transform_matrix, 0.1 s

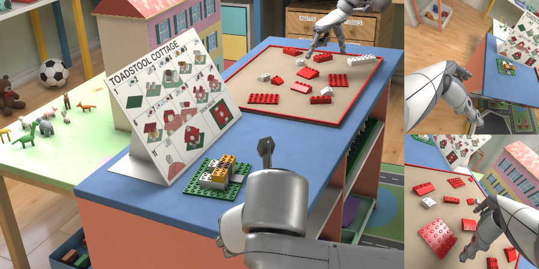R 229 -665 93, 0 -1 -100, 100 3 0, 73, tips 9 -10 133, 17 112 134, 7 47 80, -11 44 71. L 603 299 176, -53 -63 -57, -83 25 50, 104, tips 9 10 133, 25 -112 135, 6 -113 135, -11 -113 131. Base. Camera 719 974 716, -3 -88 -48, -100 7 -7
right matrix: -0.029 1.000 0.003 0.229 1.000 0.029 -0.007 -0.665 -0.007 0.002 -1.000 0.093; gripper: 0.073; thumb: 0.009 -0.010 0.133; index: 0.017 0.112 0.134; middle: 0.007 0.047 0.080; ring: -0.011 0.044 0.071
left matrix: 0.172 -0.829 -0.532 0.603 -0.740 0.248 -0.626 0.299 0.651 0.502 -0.570 0.176; gripper: 0.104; thumb: 0.009 0.010 0.133; index: 0.025 -0.112 0.135; middle: 0.006 -0.113 0.135; ring: -0.011 -0.113 0.131
base: 0.000 0.000 0.000

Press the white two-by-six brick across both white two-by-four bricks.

right matrix: -0.064 0.998 -0.006 0.171 0.998 0.064 -0.005 -0.700 -0.004 -0.007 -1.000 0.092; ring: -0.011 0.043 0.070
